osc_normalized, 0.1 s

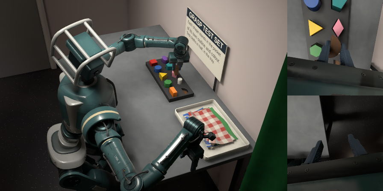R 336 -438 164, -1 2 -100, 17 -99 -2, 65. L 583 224 114, 4 27 -96, 98 -20 -1, 25. Base. Camera -113 -1163 1247, 25 71 -66, 94 -33 0

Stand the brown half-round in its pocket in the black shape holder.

[0.000, 0.000, 0.000, 0.000, 0.000, 0.000, -0.18, 0.015, -0.123, 0.001, 0.004, 0.003, 0.058, 0.99, 0.000, 0.000, 0.000]
